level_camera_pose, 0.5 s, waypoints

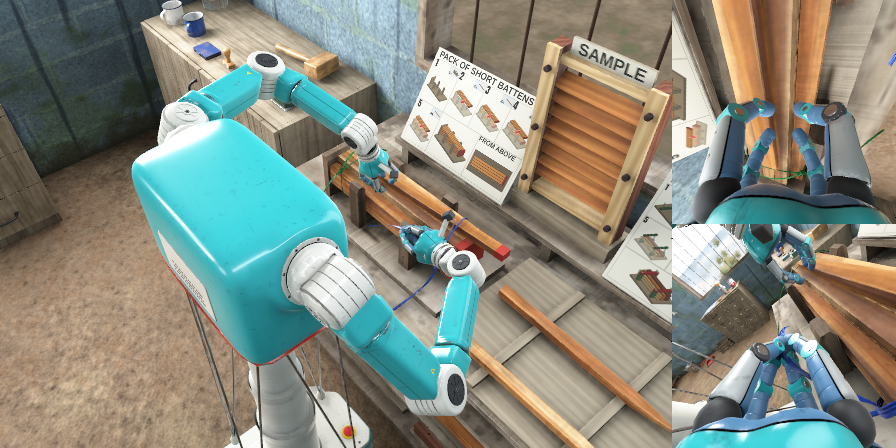R 110 1076 1025, -53 24 81, 27 96 -10, 0, tips 0 -4 125, 7 0 126, 0 4 127, -7 0 127. L 61 1091 1231, 27 94 20, -9 23 -97, 33, tips 0 23 123, 23 0 123, 0 -24 123, -23 0 123. Base. Camera 2093, -4 71 70, 100 6 0
R527769506447524581527596490000t500500500i500500500m500500500r500500500 L515773558527594520491523403033t500500500i500500500m500500500r500500500 B500500500

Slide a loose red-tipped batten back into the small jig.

Rt500519489i474500482m500472484r527500482 L516776557530593523492526404018t500492500i491500500m500508500r510500500
